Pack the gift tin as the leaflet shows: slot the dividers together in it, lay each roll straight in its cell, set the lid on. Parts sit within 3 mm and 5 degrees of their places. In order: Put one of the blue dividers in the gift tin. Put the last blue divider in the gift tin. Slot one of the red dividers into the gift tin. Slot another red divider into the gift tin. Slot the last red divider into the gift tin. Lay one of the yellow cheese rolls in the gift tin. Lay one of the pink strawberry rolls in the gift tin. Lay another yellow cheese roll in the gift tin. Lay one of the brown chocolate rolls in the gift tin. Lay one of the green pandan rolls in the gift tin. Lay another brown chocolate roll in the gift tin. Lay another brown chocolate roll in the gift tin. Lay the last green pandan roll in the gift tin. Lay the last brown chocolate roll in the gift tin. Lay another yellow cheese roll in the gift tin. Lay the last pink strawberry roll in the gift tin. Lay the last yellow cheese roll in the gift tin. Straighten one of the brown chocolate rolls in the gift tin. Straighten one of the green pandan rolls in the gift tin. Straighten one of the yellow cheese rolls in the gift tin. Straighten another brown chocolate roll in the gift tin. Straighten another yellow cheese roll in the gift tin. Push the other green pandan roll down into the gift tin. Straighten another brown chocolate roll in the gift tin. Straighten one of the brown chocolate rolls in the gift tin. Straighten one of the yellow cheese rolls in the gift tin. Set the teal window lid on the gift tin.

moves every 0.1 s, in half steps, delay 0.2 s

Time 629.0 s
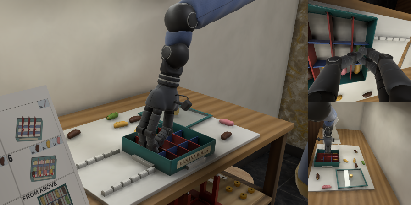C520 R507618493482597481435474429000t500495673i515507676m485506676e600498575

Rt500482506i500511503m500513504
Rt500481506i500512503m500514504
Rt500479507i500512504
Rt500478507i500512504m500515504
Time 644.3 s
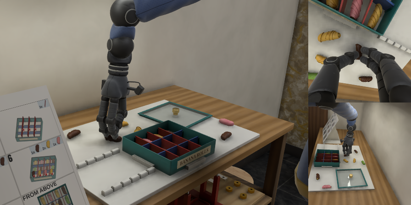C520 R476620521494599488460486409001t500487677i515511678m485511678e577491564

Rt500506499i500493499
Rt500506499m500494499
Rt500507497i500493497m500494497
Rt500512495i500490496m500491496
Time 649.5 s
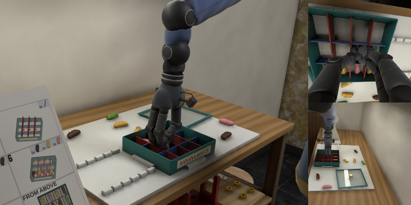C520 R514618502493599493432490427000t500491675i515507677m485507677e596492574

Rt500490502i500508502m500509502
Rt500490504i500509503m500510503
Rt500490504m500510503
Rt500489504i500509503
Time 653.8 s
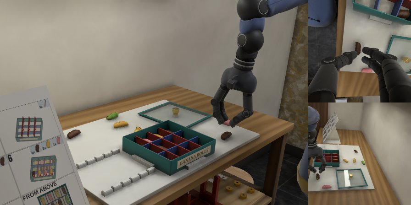C520 R567613536489599508420487558012t500482676i515516678m485517678e664492582

R500524497t500509497i500493498m500493498
Rt500500501i500499501m500499501
Rt500500501i500499500m500499500
Rt500502500i500498500m500498500
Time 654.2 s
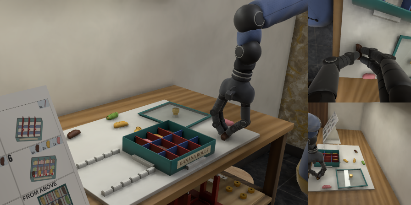C520 R567620536489599508420487558000t500490674i515511677m485511676e663497583

Rt500509496i500492497m500493497
Rt500511496i500491497m500492497
Rt500509496m500493497
Ri500494498m500494498
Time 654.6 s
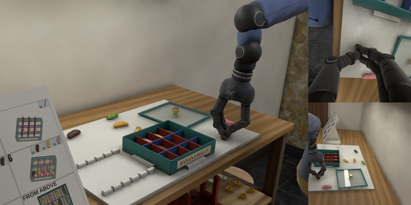C520 R567620536489599508420486558000t500492674i515509676m485509676e663497583

Rt500506497
Rt500505498m500495499
Rt500505498i500496498
Ri500495498
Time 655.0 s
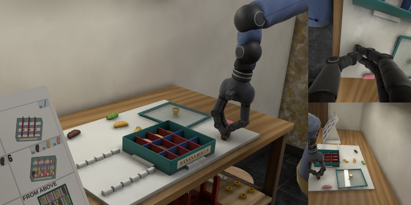C520 R567620536489599508420486558000t500496673i515505675m485505675e663497583

Rt500505498
Rt500506498m500495498
hold
R500482497500496500500i500495498e507488498
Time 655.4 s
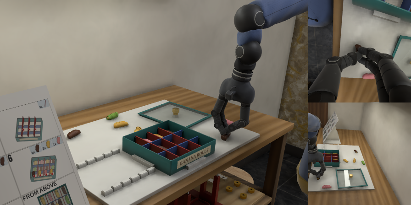C520 R567620536489599508420486558000t500496673i515505676m485505676e663497583

R498456496500488500500i500494498e515474497
R483434489501466498500t500506497m500494498e504466498
R459422474501440498500e482458500
R431436458501422498500e446462502
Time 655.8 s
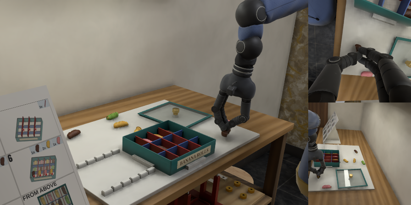C520 R567614536488599507416486553000t500496673i515505676m485505676e664495582

R411458447501416498500t500507497e411472501
R399480443501414496500i500494497e389484502
R395492439500414497500e377490494
R398498439500416497500e378494490
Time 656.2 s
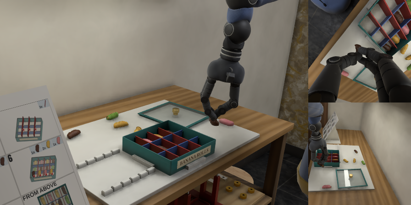C520 R552603527487599501401487500000t500496674i515505676m485505676e652486583

R400500438500416497500i500493497m500494497e378496485
R412504446498426499500e392500480
R432514460500444500500
R459514474500466500500
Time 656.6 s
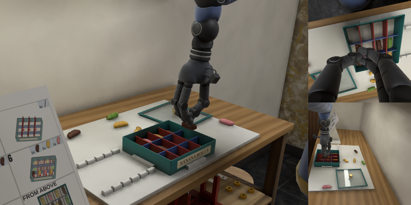C520 R531604515492599494419490443000t500497674i515505676m485505676e624484580

R485508487499486502500
hold
hold
hold
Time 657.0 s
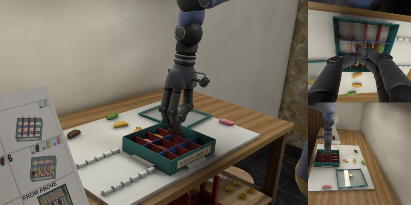C520 R523606510493599492433490427000t500497674i515505676m485505676e611485578

hold
hold
hold
hold
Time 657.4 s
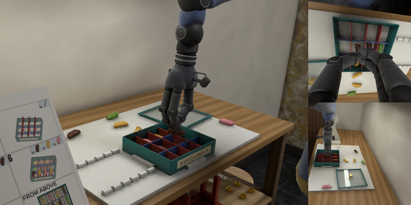C520 R523606510493599492432489427000t500497674i515505676m485505676e611485578

hold
R500522500501502498500
R500548500501504498500
R500558497
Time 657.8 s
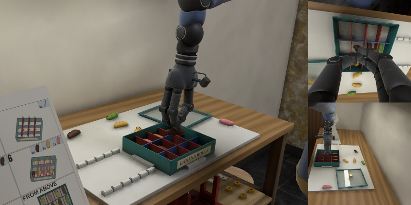C520 R523607510493599492432489427000t500497674i515505676m485505676e612485578

R500548497e494530501
R500528497
hold
hold
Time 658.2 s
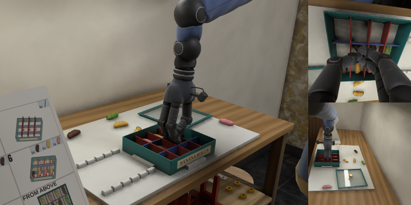C520 R523618511494599492431490428000t500497674i515505676m485505676e609492578

Ri500494498
R501498498t500503499i500497499m500497499
Rt500495502i500504501m500504501
Rt500489503i500508502m500508502
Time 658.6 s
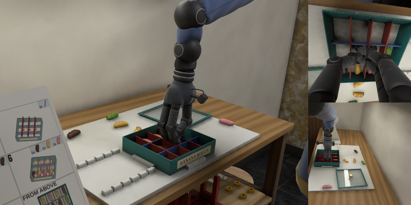C520 R523618510493599492431490428000t500497674i515505676m485505676e609492578

Rt500488503i500509502m500508502
hold
Rt500492502i500507502m500507502
Rt500492502i500507502m500508502
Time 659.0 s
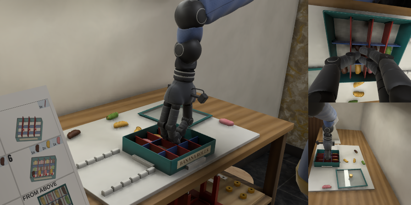C520 R523618511493599492431490428000t500491675i515508677m485508677e609492578

Rt500491503i500508502m500509502
Rt500491503i500509502m500509502
Rt500490503i500509502m500509502
Rt500489504m500509503
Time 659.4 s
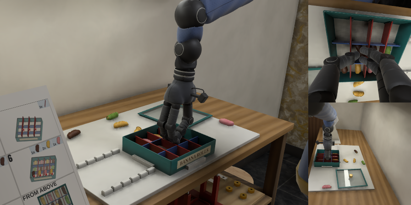C520 R523618511493599492431490428000t500489675i515511677m485510677e609492578

Rt500488504i500509503m500510503
Rt500488504i500509503m500510504
R500504497t500487504i500510504
R500500497t500487504m500511504
R500498497t500486504i500510504
Rm500511504
R501498496t500487504i500510503
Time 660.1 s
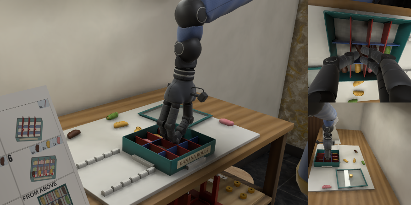C520 R523617511493599492431490428002t500487675i515512677m485512677e609492578

R503494497t500487504
R501488498t500484504i500513503m500513503
R501482498i500512502m500513502
R503474497
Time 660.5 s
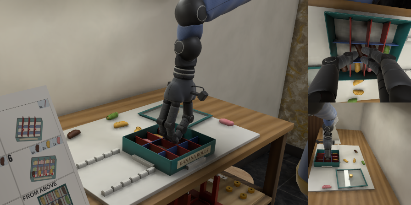C520 R523616510493599492431490428008t500484676i515515678m485514679e609491578

R503464497i500501500m500502500
R501464498t500499500i500493498m500493498
R500478497t500509498i500491498m500491498
Rt500511497m500492498
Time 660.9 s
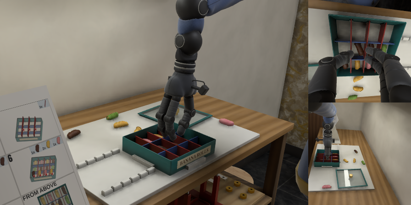C520 R523611511493599492431490428033t500471680i515526680m485526681e611488578

Ri500496499
Rt500505498
R491496508500492500500
R474492525500478500500t500501500e498488499
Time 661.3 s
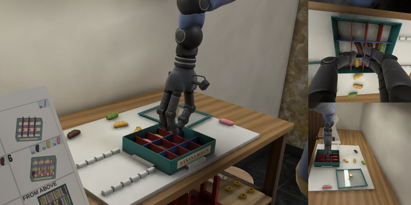C520 R523608511493599492431490428015t500480677i515518679m485518678e611487578

R455492545500460500500
R438494563500442500500
R427496575498430499500e459470484
R424496580498426499500e442460476
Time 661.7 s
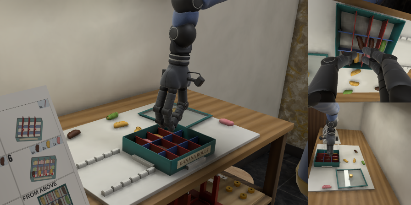C520 R518608516494599491443490418013t500482677i515517678m485517678e609484577

R421494580500426500500e433464471
R422498578500424500500e424476466
R420496581500422500500e417478460
R420498581499422502500e407482452
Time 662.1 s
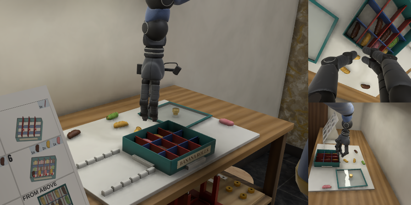C520 R503608532501599488491488401013t500482677i515517678m485517678e598478572

R420498581500422503500e407480446
R418498583500420503500
R421500580502422501500
R436506564502438501500e411524444
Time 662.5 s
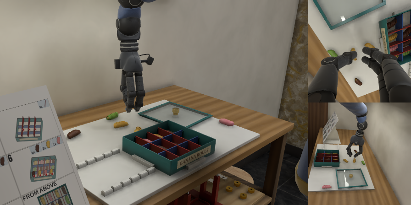C520 R486608550507599488546486412013t500482677i515517678m485517678e580473563

R456512544502458501500e443538466
R479512522502478501500e467536483
R495504506
hold
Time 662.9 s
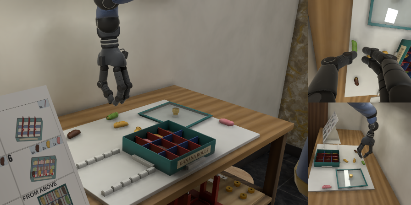C520 R472609564512599491579485441013t500482677i515517678m485517678e562475552

hold
hold
hold
hold
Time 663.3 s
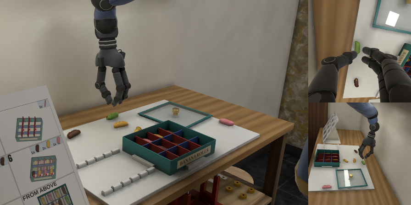C520 R471610565512599492581486444013t500482677i515517678m485517678e561476551

R501500496
hold
hold
hold
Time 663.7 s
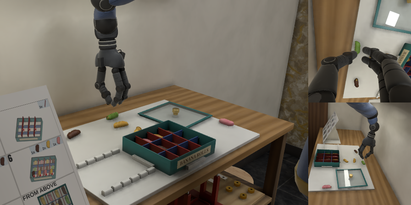C520 R471610565511599492581486443013t500482677i515517678m485517678e561476551

R501518498500498500500t500502499i500499499m500499499e492534501
R501538498500496500500t500506498i500495498m500495498e493554505
R501548498500496500500t500502499i500498499m500498499e490558502
R501540498t500506498i500496499m500495499
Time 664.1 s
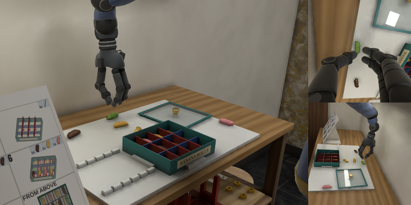C520 R471611565511599492582486444012t500482677i515517678m485517678e561478552

R500522497t500509497i500493498m500493498
Rt500511495i500492497m500492497
Rt500497502i500501501m500502501
Rt500496502i500502501m500502501
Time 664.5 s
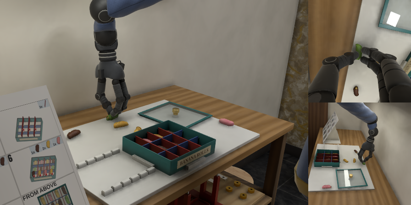C520 R471620565512599492583486445001t500489674i515512677m485512677e561486552

Rt500500501i500500501m500499501
Rt500508497i500494498m500493498
Rt500510496i500493497m500492497
Rt500509496i500493497m500493497
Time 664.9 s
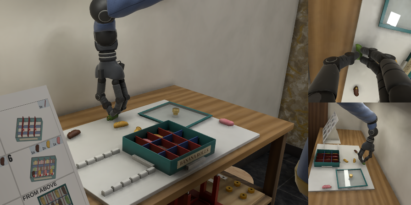C520 R471620565512599492583486445000t500489675i515511677m485511677e561486552

hold
Rt500505498i500495499
Rm500496499
hold
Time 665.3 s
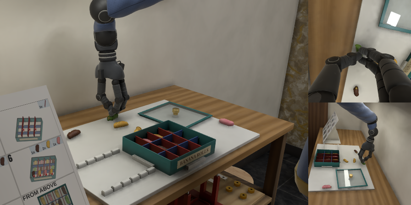C520 R471620565512599492583486445000t500496672i515506675m485506675e561486552

Rt500505498
Ri500495498m500495498
hold
hold
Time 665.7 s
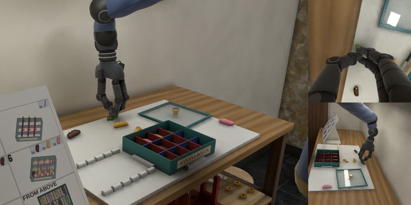C520 R471620565512599492583486445000t500496673i515505675m485505675e561486552

R503472497503506500500
R505446494503516500500
R525424479504536498500
R549422460505558497500
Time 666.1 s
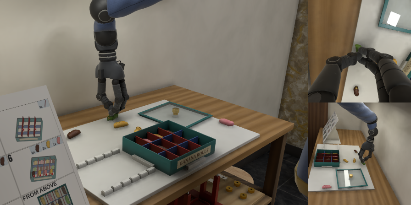C520 R472619565512599492582486444000t500496673i515505675m485505675e561485553

R573440443505570497500
R589468431505572497500e592498555
R597488424505574497500e592510552
R596496419507574498500e588516547
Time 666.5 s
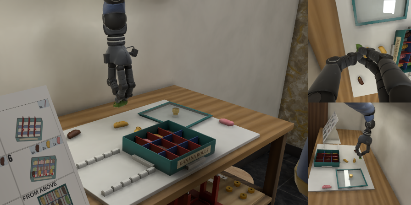C520 R480604558510599493556488418000t500496673i515505675m485505675e575477561

R598500420507574498500e586522543
R596500421507572498500e579524537
R596498421508572499500e573524532
R594498422508570499500e562520525
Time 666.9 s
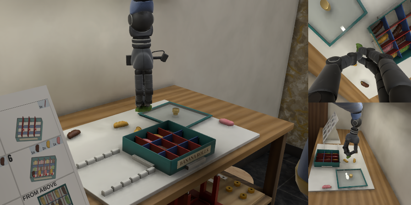C520 R500603543506600494507494400000t500496673i515505675m485505675e595479571

R592502423509570502500e550518518
R591504425509568502500e541514513
R574510439507552501500e517502504
R550516458506536499500e501484498
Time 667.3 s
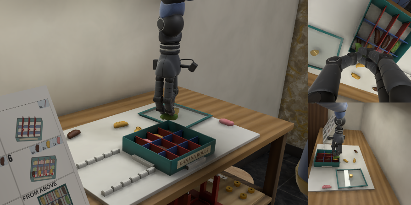C520 R520603528503600499457500410000t500496673i515505675m485505675e608482577

R525512476501518498500e495482496
R509506489498506499500t500505498
hold
R501498498500500500500
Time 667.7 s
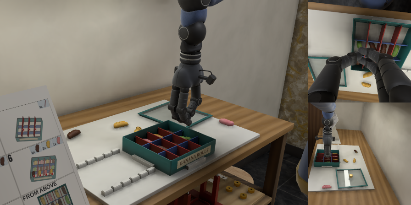C520 R531606519502600503433504426000t500496673i515505675m485505675e609480577

hold
Rm500495498
hold
R491498498500504500500m500496499
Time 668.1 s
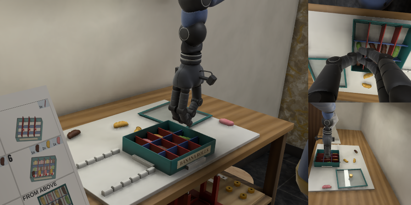C520 R532606519502600503433503426000t500496673i515505676m485505675e610480577

R469498500502512501500t500498500i500502500m500501500
R439500501502524501500t500489502i500509502m500509502
R409500503502536504500t500485503i500512502m500512502e440512481
R390502505502546507500e428482471
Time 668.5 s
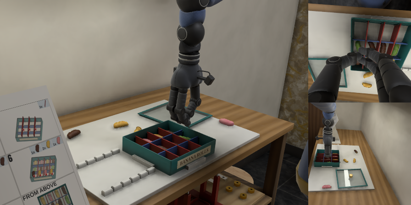C520 R529606519502600503430503429000t500496673i515505676m485505676e608480576

R383500507502552510500t500493502i500506501e423478465
R381498508502554510500e426500467
R383500507502554510500e432524472
R381502508501552511500t500501500i500499500e435528472
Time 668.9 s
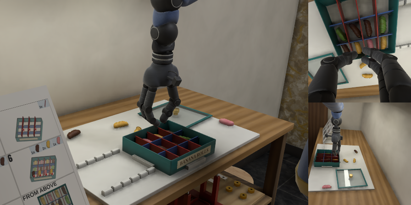C520 R507607520499600504411501454012t500482676i515517678m485516678e592478570

R381504506500552510500t500501500m500499500
R380500507500554510500
R380500507500554513500
R383502507500552513500e438532462
